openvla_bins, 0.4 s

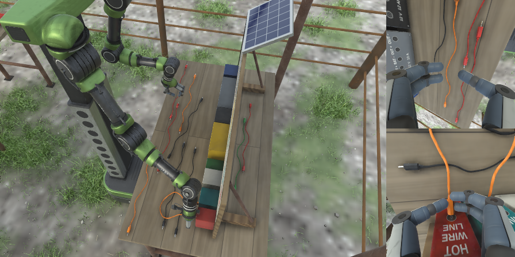R -15 428 1339, 1 47 88, 14 -87 47, 5, tips 0 -12 127, 12 8 130, -12 11 131. L -96 -202 1673, 37 60 71, -91 7 41, 24, tips 0 21 129, 12 -20 131, -12 -20 130. Base. Camera 2248, 0 -56 -83

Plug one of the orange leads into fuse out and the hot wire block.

125 129 129 128 127 128 53 128 114 132 128 142 130 128 142 131 129 128 128 128 128 128 50 128 128 128 128 128 128 128 128 128 128 128 128
